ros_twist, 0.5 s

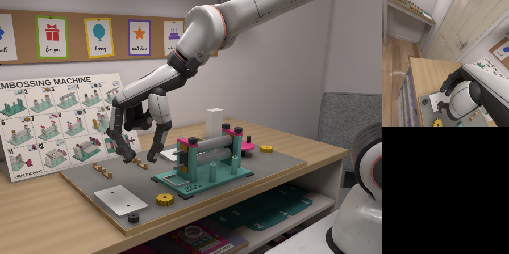R 435 285 167, 2 1 -100, 72 69 2, 27, tips 21 42 176, 33 90 178, 9 90 178, -14 57 94, -30 56 85. Base. Camera -160 634 415, 75 -61 -27, -63 -78 2

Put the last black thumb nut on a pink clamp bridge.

twist: {linear: {x: -0.009, y: 0.034, z: -0.065}, angular: {x: 0.00, y: 0.00, z: 0.65}}
gripper: {position: 0.027}
thumb: {thumb_x: 0.000, thumb_y: 0.000, thumb_z: 0.000}
index: {index_x: 0.000, index_y: 0.000, index_z: 0.000}
middle: {middle_x: 0.000, middle_y: 0.000, middle_z: 0.000}
ring: {ring_x: 0.000, ring_y: 0.000, ring_z: 0.000}
little: {little_x: 0.000, little_y: 0.000, little_z: 0.000}
cmd_vel: {linear: {x: 0.000, y: 0.000}, angular: {z: 0.000}}
